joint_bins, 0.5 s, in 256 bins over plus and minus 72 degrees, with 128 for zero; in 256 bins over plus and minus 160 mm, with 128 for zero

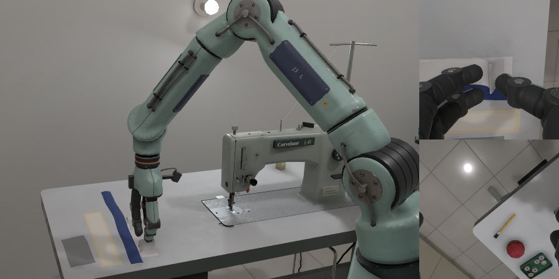R joints -34 45 -2 76 -41 84 -75, 592 60 1028, 0 0 -100, 0 100 0, 152, tips 0 -92 177, 15 90 178, -15 90 178. L joints 65 23 -25 103 3 42 -62, 110 757 814, 0 0 -100, -71 -70 0, 13, tips 0 19 176, 15 -17 178, -15 -17 178. Torso joints 477. Camera -909 211 1427, 89 34 -30, 37 -93 4

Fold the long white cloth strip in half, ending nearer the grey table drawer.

128 128 128 128 128 128 128 255 128 128 128 128 128 128 128 128 128 122 116 123 125 115 144 131 95 128 140 128 128 116 128 128 116 128 128
